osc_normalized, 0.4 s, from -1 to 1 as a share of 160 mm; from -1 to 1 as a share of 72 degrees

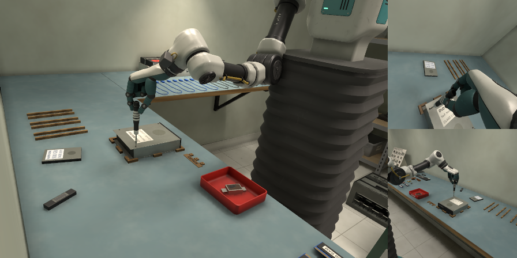R 567 -262 961, 10 -10 -99, 48 -86 14, 2, tips 21 37 124, 18 63 126, 6 45 63, -10 43 56, -21 38 54. Base. Camera 968 364 1226, -65 -65 -40, -73 67 9

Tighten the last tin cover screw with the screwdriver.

[0.021, 0.022, -0.005, -0.004, -0.002, -0.451, 1.00, 0.000, 0.000, 0.000, 0.000, 0.000, 0.000, 0.000, 0.000, 0.000, 0.000, 0.000, 0.000, 0.000, 0.000, 0.000, 0.000, 0.000, 0.000]
